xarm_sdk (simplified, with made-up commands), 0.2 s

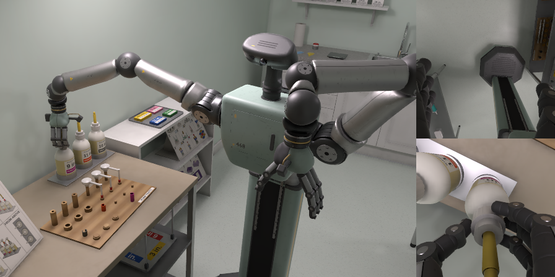R 308 -836 178, 1 -1 -100, 77 64 0, 35, tips 0 -24 144, 23 16 145, 0 29 147, -23 18 145. L 425 233 420, 0 0 -100, 0 -100 0, 126, tips 0 76 145, 23 -74 147, 0 -74 147, -23 -74 147. Base. Camera 1174 481 940, -75 -49 -44, -56 82 5
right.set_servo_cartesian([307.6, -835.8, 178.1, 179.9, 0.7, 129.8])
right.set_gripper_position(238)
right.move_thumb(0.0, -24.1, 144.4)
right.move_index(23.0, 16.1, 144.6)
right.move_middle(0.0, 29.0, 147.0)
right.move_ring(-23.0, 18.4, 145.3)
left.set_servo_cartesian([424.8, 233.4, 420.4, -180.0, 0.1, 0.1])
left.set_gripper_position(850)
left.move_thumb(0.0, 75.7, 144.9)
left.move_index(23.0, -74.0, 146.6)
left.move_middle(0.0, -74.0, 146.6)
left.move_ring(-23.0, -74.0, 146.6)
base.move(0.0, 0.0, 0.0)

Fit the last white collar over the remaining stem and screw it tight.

right.set_servo_cartesian([307.3, -835.3, 178.7, 179.9, 0.3, 100.8])
right.set_gripper_position(138)
right.move_thumb(0.0, -4.4, 137.5)
right.move_index(23.0, 13.1, 143.8)
right.move_middle(0.0, 10.7, 141.9)
right.move_ring(-23.0, 11.7, 143.2)
left.set_servo_cartesian([424.8, 233.2, 420.4, -180.0, 0.1, 0.1])
